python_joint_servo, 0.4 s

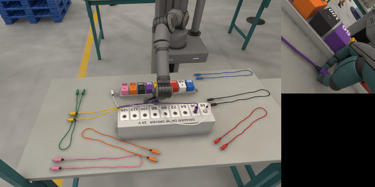R joints 33 68 27 65 146 -93 -5, 439 -166 12, -2 2 -100, -100 -4 2, 1, tips 13 30 103, 15 51 105, 5 37 59. Torso joints 583. Base. Camera 1087 -281 748, -69 4 -72, 7 100 -1
arm.servo_j([0.573, 1.184, 0.473, 1.129, 2.557, -1.616, -0.080])
arm.gripper.move(0.001)
arm.move_thumb(0.013, 0.030, 0.103)
arm.move_index(0.015, 0.051, 0.105)
arm.move_middle(0.005, 0.037, 0.059)
torso.move(0.583)
base.move(0.000, 0.000, 0.000)

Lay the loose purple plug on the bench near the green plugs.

arm.servo_j([0.578, 1.158, 0.479, 1.144, 2.563, -1.633, -0.082])
arm.gripper.move(0.000)
arm.move_thumb(0.015, 0.044, 0.098)
arm.move_index(0.016, 0.036, 0.099)
arm.move_middle(0.005, 0.037, 0.055)
